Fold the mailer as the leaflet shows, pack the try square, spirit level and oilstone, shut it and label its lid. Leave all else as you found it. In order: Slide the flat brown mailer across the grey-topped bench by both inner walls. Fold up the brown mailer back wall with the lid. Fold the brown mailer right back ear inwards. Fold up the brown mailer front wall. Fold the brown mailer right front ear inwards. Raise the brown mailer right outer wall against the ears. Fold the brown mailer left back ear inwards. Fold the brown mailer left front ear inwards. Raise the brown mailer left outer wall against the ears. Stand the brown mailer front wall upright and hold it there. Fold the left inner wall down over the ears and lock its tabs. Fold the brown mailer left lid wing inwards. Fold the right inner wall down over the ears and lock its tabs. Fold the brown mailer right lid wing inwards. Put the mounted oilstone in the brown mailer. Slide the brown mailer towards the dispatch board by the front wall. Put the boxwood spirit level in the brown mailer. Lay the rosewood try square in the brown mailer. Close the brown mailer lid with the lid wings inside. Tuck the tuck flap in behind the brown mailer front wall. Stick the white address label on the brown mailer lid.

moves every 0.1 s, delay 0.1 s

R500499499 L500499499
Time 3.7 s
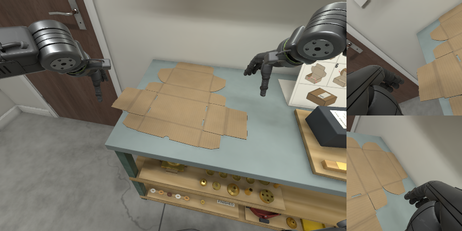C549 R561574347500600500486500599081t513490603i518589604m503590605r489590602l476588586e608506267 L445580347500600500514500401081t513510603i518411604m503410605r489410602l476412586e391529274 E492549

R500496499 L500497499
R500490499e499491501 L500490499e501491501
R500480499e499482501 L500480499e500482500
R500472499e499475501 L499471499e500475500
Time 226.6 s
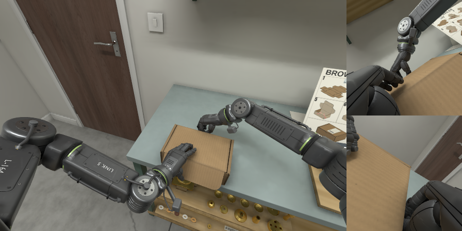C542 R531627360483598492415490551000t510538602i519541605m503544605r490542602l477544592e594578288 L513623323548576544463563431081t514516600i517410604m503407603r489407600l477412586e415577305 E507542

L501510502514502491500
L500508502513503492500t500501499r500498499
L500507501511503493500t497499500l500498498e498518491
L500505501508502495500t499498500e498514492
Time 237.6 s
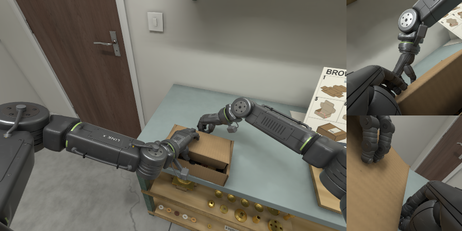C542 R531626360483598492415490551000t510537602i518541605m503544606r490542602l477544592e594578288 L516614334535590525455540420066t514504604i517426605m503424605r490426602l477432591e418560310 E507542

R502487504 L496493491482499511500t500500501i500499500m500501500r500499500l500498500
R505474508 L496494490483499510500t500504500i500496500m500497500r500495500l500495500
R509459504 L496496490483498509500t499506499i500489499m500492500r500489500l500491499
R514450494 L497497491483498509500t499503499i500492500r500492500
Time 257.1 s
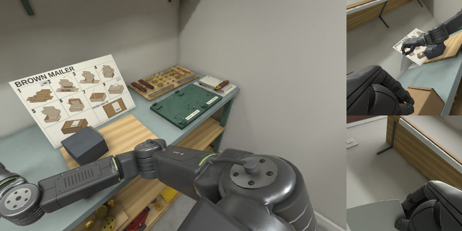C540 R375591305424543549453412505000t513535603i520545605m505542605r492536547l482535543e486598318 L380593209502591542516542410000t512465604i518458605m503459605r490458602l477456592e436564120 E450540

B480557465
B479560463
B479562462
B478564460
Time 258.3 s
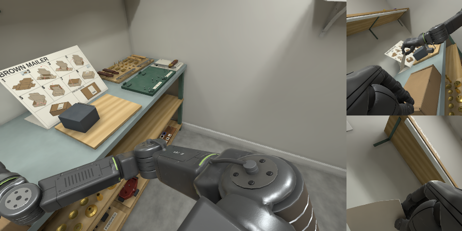C540 R375591305424543549453412505000t513535604i520545605m505542605r492536547l482535543e486598319 L380593209502591542516542410000t512465604i518458605m503459605r490458602l477456592e436564121 E450540

B477567459
B478565460
B478563461
B479560463
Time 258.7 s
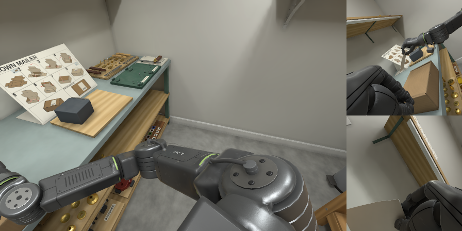C540 R375591305424543549453412505000t513535604i520545605m505542605r492536547l482535543e486598319 L380593209502591542516542410000t512465604i518458605m503459605r490458602l477456592e436564121 E450540

B480557464
B481554466
B482552468
B483548471
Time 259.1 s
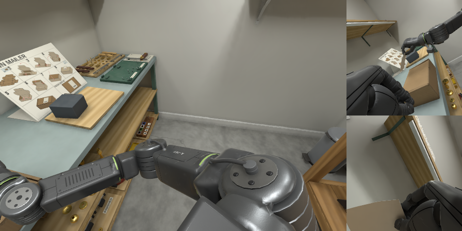C540 R375591305424543549453412505000t513535604i520545605m505542605r492536547l482535543e486598319 L380593209502591542516542410000t512465604i518458605m503459605r490458602l477456592e436564121 E450540

B485544473
B486539476
B487535478
B489530481
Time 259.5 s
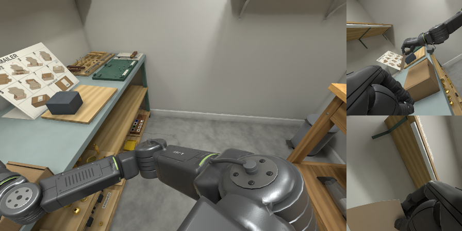C540 R375591305424543549453412505000t513535604i520545605m505542605r492536547l482535543e487598320 L381593210502591542516542410000t512465604i518458605m503459605r490458602l477456592e436564121 E450540

B491526484
B492521488
B494515490
B496510493
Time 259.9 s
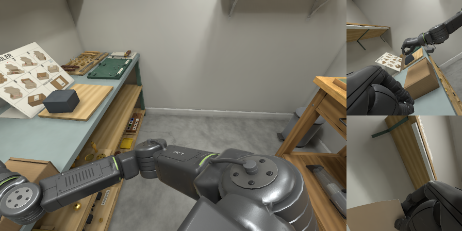C540 R375591305424543549453412505000t513535604i520545605m505542605r492536547l482535543e487598320 L381593210502590543516542410000t512465604i518458605m503459605r490458602l477456592e437564121 E450540

B498505497
hold
hold
hold
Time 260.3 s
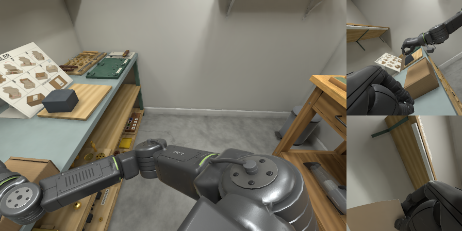C540 R375591305424543549453412505000t513535604i520545605m505542605r492536547l482535543e487598319 L381593209502591542516542410000t512465604i518458605m503459605r490458602l477456592e436564120 E450540

E509500
E532501
E565503
E599504
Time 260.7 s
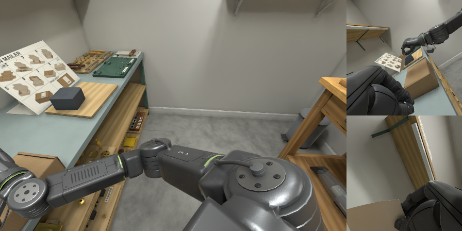C540 R384591318430543557454412510000t513535604i520545605m505542605r492536547l482535543e496598320 L379593222507591542506542409000t512465604i518458605m503459605r490458602l477456592e425564128 E456540

E625505
E638505
E636505
E620504
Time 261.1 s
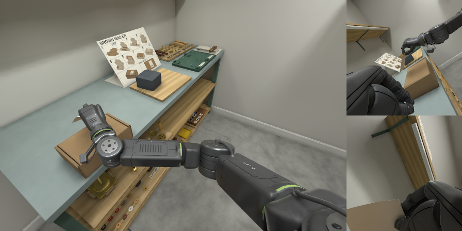C541 R446590365469543585466412532000t513535604i520545605m505542605r492536547l482535543e544597310 L393592286527591533459542419000t512465604i518458605m503459605r490458602l477456592e384563181 E487541

E591503
E555502
hold
hold
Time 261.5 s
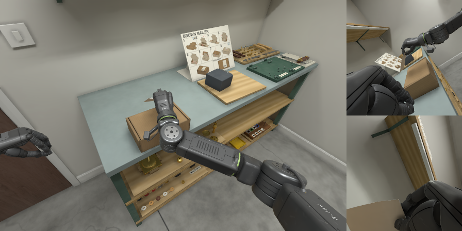C542 R491590375496543590477412541000t513535604i520545605m505542605r492536547l482535543e566597293 L415592316536591523436542436000t512465604i518458605m503459605r490458602l477456592e375563220 E505542

hold
hold
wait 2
R504506498502499496500 L509501507500499500500
R507513497504498493500 L518503517499498500500
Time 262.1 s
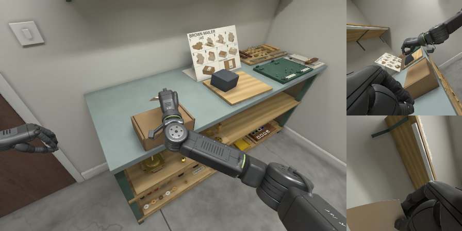C542 R492590376498543590477412541000t513535604i520545605m505542605r492536547l482535543e567597292 L417592318536590522435542436000t512465604i518458605m503459605r490458602l477456592e375563221 E505542

R509518497505498491500 L530505529499496500500
R508517497505498492500 L537506537499495499500
R506512498504498494500 L542507542499494499500
L543508544499494499500
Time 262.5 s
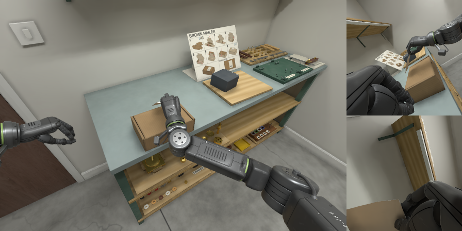C542 R495596375499537593467412535000t513535604i520545605m505542605r492536547l482535543e570599290 L429595331535591522439540431000t512465604i518458605m503459605r490458602l477456592e372559235 E505542

L545508544499494499500
L545508544499494499500
L545508545499494499500
L545507545499494499500
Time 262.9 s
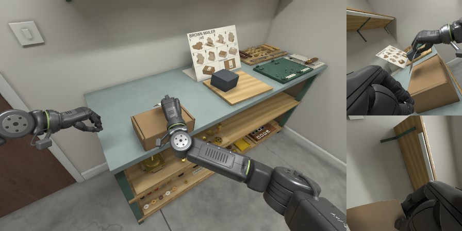C542 R495596375499537593466412535000t513535604i520545605m505542605r492536547l482535543e571599290 L444598346535591522444539427000t512465604i518458605m503459605r490458602l477456592e374556256 E505542

L545507545499494499500e522494563
L545507545499493499500e527494560
L545507545499493499500e532496560
L544508545499493499500
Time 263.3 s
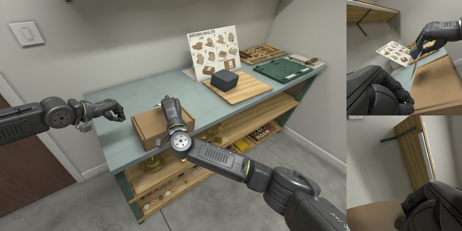C542 R495597375499537593466412535000t513535604i520545605m505542605r492536547l482535543e571599290 L457601360535591523450538423000t512465604i518458605m503459605r490458602l477456592e382554277 E505542

L541506543499494499500
L537506538500495500500
L529504530500496500500
L521503521500496500500
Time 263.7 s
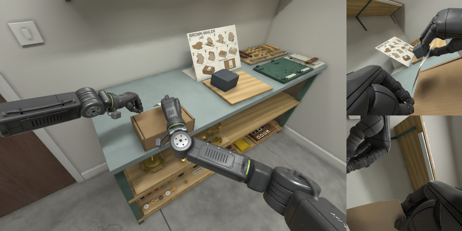C542 R495596374499537593466412535000t513535604i520545605m505542605r492536547l482535543e570599290 L469604373534591523454537419000t512465604i518458605m503459605r490458602l477456592e393556291 E505542

L511501512
L505500504
hold
hold
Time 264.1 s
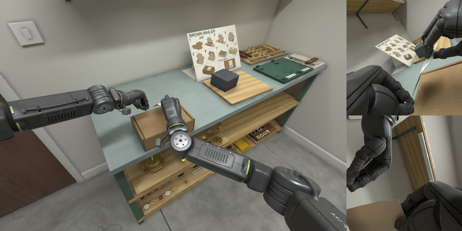C542 R495596374499537593466412535000t513535604i520545605m505542605r492536547l482535543e570599290 L472604377534591524456537418000t512465604i518458605m503459605r490458602l477456592e396557294 E505542

L501499499
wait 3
R502498499
hold
hold
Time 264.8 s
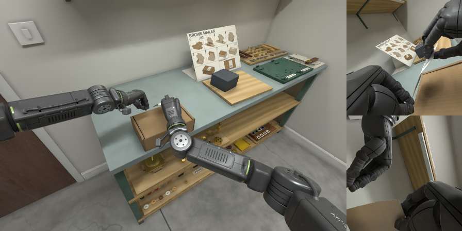C542 R495596375499537593466412535000t513535604i520545605m505542605r492536547l482535543e571599290 L472604377534591524456537418000t512465604i518458605m503459605r490458602l477456592e396557294 E505542

hold
hold
R502510497
R503521494
R504528492
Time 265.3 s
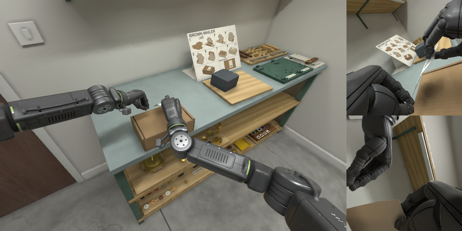C542 R495600374499537593466412535000t513535604i520545605m505542605r492536547l482535543e571600289 L472604377534591524456537418000t512465604i518458605m503459605r490458602l477456592e396557294 E505542

R505528491
R506526490
R506525490
R506523490
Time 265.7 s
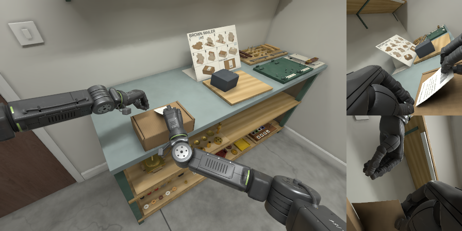C542 R497608371499537593466412535000t513535604i520545605m505542605r492536547l482535543e571604285 L472604377534591524456537418000t512465604i518458605m503459605r490458602l477456592e396557294 E505542

R505520492
R503513494
Re500500501
hold
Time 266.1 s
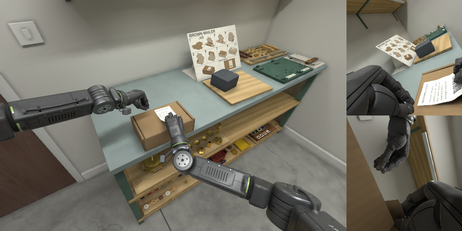C542 R498614369499537593466412535000t513535604i520545605m505542605r492536547l482535543e572606283 L472604377534591524456537418000t512465604i518458605m503459605r490458602l477456592e396557294 E505542

hold
Ri499493497m499492496
hold
L506501501
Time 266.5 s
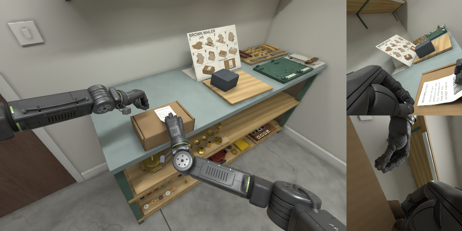C542 R498614369499537593466412535000t513534604i520544605m504542605r492536547l482535543e572605284 L472604377534591524456537418000t512465604i518458605m503459605r490458602l477456592e396557294 E505542

R500499498500499500500 L516505507
R499499498500498500500 L525509512
R499499498500497500500 L532512516
R499499498 L533513516
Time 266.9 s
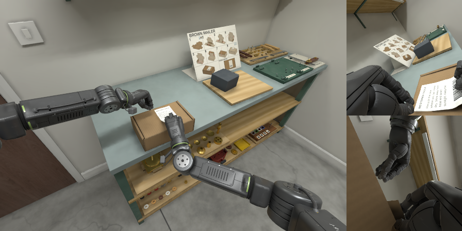C542 R497614369498537593466413534000t512534604i520544605m504541605r492536547l482535543e572605284 L478607380534591524456537418000t512465604i518458605m503459605r490458602l477456592e402560299 E505542

L532513515
L526513512
L517514508
L508515503
